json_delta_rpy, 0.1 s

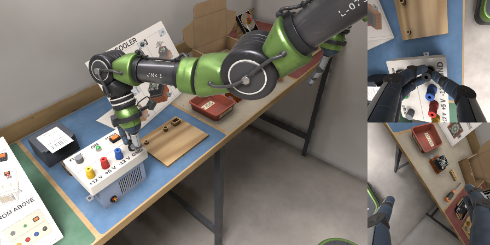R 491 -79 217, 57 14 -81, 80 -30 51, 126, tips 0 -75 146, 12 74 147, -12 74 147. L 583 528 144, 23 -2 -97, -97 4 -23, 7, tips 0 12 145, 12 -11 146, -12 -12 146. Base. Camera -29 727 703, 66 -41 -63, -57 -82 -7

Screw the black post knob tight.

{"right": {"position": {"x": 0.0, "y": 0.3, "z": 0.0}}, "left": {"position": {"x": 0.6, "y": 0.4, "z": -0.5}, "rotation": {"roll": 0.0, "pitch": 0.0, "yaw": -11.2}, "grip": 0.00}}
